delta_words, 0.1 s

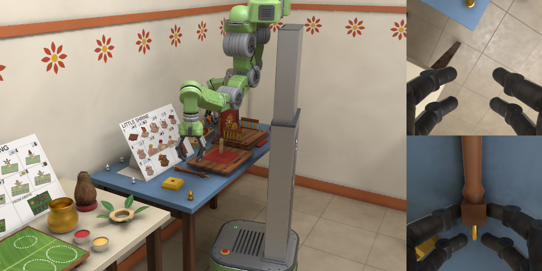R 63 870 2641, 1 100 0, 73 0 -68, 21, tips 18 -19 146, 18 19 146, -18 15 145, -18 -15 145. L -47 639 1513, 0 100 0, 100 0 -5, 37, tips 19 27 147, 18 -26 147, -18 -26 147, -18 26 147. Base. Camera 895, 0 34 94, 100 0 0

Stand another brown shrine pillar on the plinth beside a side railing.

R right 5 up 33 away 6 tipaway 1 close 15t500503499i500497499m500499500r500500500 L right 0 tipaway 0 open 1t500500500i500500500m500500500r500499500 B500500500
